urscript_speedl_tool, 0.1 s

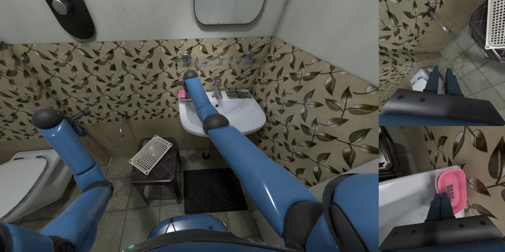R -13 513 738, -9 87 49, -8 -50 86, 6. L -538 494 405, -27 85 44, 58 51 -63, 19. Head -6 48. Camera 1389, 0 74 67, 100 0 0

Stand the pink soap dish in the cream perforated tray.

speedl(in_tool([0.148, -0.062, -0.065, 0.00, 0.10, -0.15]), a=5) # right
rq_move(255) # right
speedl(in_tool([-0.001, 0.000, 0.000, 0.00, 0.00, 0.00]), a=5) # left
rq_move(204) # left
set_head([0.00, 0.00])
